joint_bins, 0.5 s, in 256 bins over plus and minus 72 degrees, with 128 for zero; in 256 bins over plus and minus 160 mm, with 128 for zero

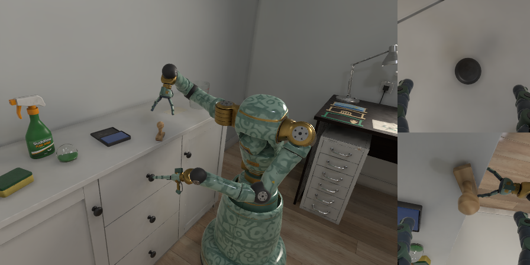R joints 99 112 -47 121 114 -97 -91, 272 -376 338, 38 12 -92, -29 96 0, 83, tips 0 -50 96, 0 49 97. L joints 44 -10 -58 83 -139 40 34, 386 -274 96, 23 -91 -36, 85 0 53, 83, tips 0 50 96, 0 -49 97. Torso joints 147. Camera 1026 327 730, -75 -50 -43, -58 81 6

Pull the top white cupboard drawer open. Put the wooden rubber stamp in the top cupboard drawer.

123 131 131 128 130 131 126 255 128 128 128 128 128 128 126 127 130 128 127 129 125 255 128 128 128 128 128 128 125
